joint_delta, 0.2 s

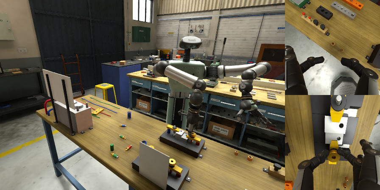R joints 107 1 -117 66 -72 26 -3, 611 -10 109, 0 -1 -100, -93 37 0, 19, tips 0 -18 143, 23 78 145, 0 19 145, -23 78 145. L joints 123 65 -119 120 -65 -16 -126, 587 334 189, 57 2 -82, 4 -100 0, 39, tips 0 30 129, 23 -101 131, 0 -28 131, -23 -103 129. Torso joints 718. Base. Camera 1435 -230 655, -93 -11 -35, -12 99 2

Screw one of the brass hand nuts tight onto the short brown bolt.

R497493500488502504747481t500510496i500500500m500479491r500500500 L496501498496505499495501t500501500i500497497m500500500r500500500 T501 B500500500
